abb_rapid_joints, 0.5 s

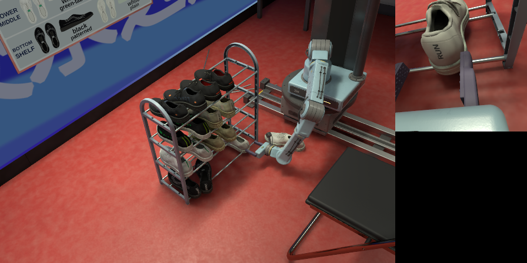R joints -26 101 -22 83 -76 76 -31, 483 -122 89, -4 -99 -10, -100 4 1, 72. Torso joints 11. Base. Camera 1738 741 1593, -51 -54 -67, -66 75 -10
MoveAbsJ [-26.5,100.7,-21.6,82.5,-76.3,75.9,-30.5], vmax, fine, tool0;
g_MoveTo 72.0;
Set_torso [11.2];
Set_base [0.0,0.0,0.0];

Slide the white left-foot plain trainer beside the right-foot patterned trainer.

MoveAbsJ [-25.1,101.7,-22.1,81.9,-76.3,75.2,-30.0], vmax, fine, tool0;
